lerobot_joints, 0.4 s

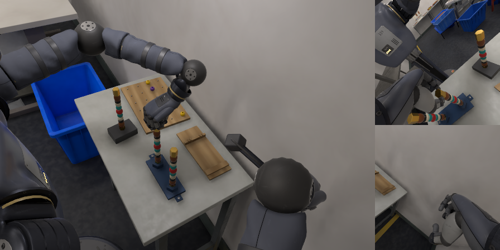R joints 132 82 -106 113 -94 79 -148, 478 -391 385, 0 0 -100, 100 0 0, 21, tips 16 22 106, 17 73 107, 6 44 74, -10 40 66, -22 39 59. L joints 95 9 -100 69 125 -110 -133, 473 44 224, -1 0 -100, 97 -26 -1, 8, tips 15 -30 124, 16 -61 126, 7 -45 63, -10 -42 56, -22 -42 51. Torso joints 727. Base. Camera 143 -465 895, 45 50 -74, 78 -62 6
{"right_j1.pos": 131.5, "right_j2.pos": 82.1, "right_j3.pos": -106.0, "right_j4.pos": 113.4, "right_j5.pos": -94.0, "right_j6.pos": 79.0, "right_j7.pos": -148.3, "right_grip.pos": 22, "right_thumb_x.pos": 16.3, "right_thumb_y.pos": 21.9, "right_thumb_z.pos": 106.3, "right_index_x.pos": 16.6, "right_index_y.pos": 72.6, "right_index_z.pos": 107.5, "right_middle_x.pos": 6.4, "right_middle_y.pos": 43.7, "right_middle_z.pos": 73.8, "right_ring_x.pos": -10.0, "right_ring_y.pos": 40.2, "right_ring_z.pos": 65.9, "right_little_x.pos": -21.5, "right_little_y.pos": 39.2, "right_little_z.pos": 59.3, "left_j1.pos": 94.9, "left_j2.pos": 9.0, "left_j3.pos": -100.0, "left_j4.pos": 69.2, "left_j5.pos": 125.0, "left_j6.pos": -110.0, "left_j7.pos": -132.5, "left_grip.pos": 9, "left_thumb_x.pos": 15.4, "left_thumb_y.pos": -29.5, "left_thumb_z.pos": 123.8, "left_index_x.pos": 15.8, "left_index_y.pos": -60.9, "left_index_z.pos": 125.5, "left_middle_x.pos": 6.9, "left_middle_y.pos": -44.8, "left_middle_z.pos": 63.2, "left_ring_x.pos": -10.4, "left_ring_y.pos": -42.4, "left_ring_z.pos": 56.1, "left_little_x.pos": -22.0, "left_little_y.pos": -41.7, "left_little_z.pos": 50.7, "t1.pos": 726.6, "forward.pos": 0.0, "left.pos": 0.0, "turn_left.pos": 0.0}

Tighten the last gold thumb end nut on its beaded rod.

{"right_j1.pos": 131.6, "right_j2.pos": 82.0, "right_j3.pos": -106.0, "right_j4.pos": 113.5, "right_j5.pos": -94.0, "right_j6.pos": 79.1, "right_j7.pos": -148.2, "right_grip.pos": 22, "right_thumb_x.pos": 16.5, "right_thumb_y.pos": 22.5, "right_thumb_z.pos": 106.0, "right_index_x.pos": 17.2, "right_index_y.pos": 72.7, "right_index_z.pos": 107.4, "right_middle_x.pos": 6.5, "right_middle_y.pos": 43.6, "right_middle_z.pos": 73.3, "right_ring_x.pos": -10.1, "right_ring_y.pos": 40.3, "right_ring_z.pos": 65.4, "right_little_x.pos": -20.8, "right_little_y.pos": 38.6, "right_little_z.pos": 59.5, "left_j1.pos": 93.8, "left_j2.pos": 15.7, "left_j3.pos": -98.0, "left_j4.pos": 72.4, "left_j5.pos": 130.5, "left_j6.pos": -99.3, "left_j7.pos": -111.8, "left_grip.pos": 14, "left_thumb_x.pos": 15.0, "left_thumb_y.pos": -25.5, "left_thumb_z.pos": 123.7, "left_index_x.pos": 15.6, "left_index_y.pos": -64.9, "left_index_z.pos": 125.5, "left_middle_x.pos": 6.8, "left_middle_y.pos": -44.9, "left_middle_z.pos": 63.2, "left_ring_x.pos": -10.4, "left_ring_y.pos": -41.4, "left_ring_z.pos": 56.0, "left_little_x.pos": -21.6, "left_little_y.pos": -41.7, "left_little_z.pos": 50.5, "t1.pos": 726.8, "forward.pos": 0.0, "left.pos": 0.0, "turn_left.pos": 0.0}
